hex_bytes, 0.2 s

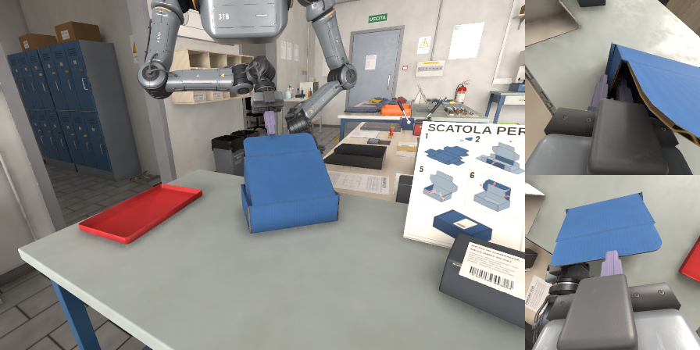R 22 145 772, 10 87 -49, -98 0 -20, 0. L 161 271 737, 18 56 -81, -97 -4 -24, 20. Base. Camera 377, -1 35 94, 100 4 0

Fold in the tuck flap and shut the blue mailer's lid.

800800800800800800FFF8107F57887F17FD81CC96800800800
